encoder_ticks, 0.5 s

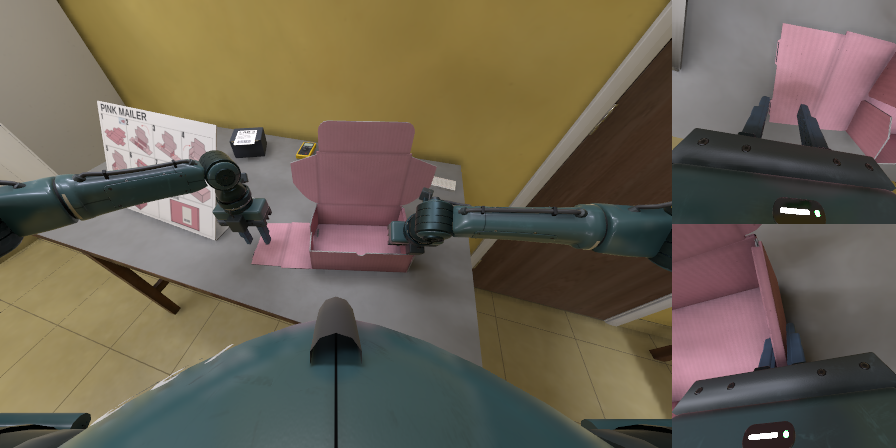R joints 77 47 -102 115 44 -70 83, 473 -178 865, 46 -2 -89, -5 -100 0, 9. L joints 80 47 -94 98 86 -76 46, 468 202 884, -1 -9 -100, -9 -99 9, 40. Torso joints 413. Base. Head 0 48. Camera 108 0 1339, 67 0 -74, 0 -100 0
2923,2580,891,3361,2550,1254,2996,9,2959,2580,976,3160,3021,1186,2568,40,413,0,0,2048,2048,2593

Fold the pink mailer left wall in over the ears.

2921,2576,887,3356,2540,1253,2998,0,2915,2570,966,3127,2989,1229,2597,40,413,0,0,2048,2048,2593
